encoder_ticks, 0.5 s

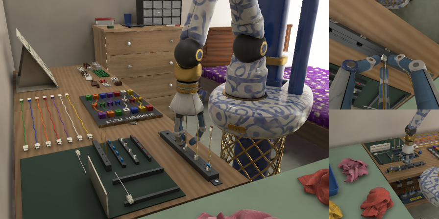R joints 12 23 2 131 -1 26 -67, 394 -57 44, 0 1 -100, 53 85 1, 18, tips 0 -17 147, 15 9 146, -15 8 146. Torso joints 480. Camera 1073 298 430, -79 -50 -36, -54 84 1
2179,2310,2067,3540,2041,2343,1281,18,0,-17,147,15,9,146,-15,8,146,480

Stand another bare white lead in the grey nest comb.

2186,2181,2074,3506,2046,2505,1277,15,0,-15,147,13,8,146,-13,7,146,480
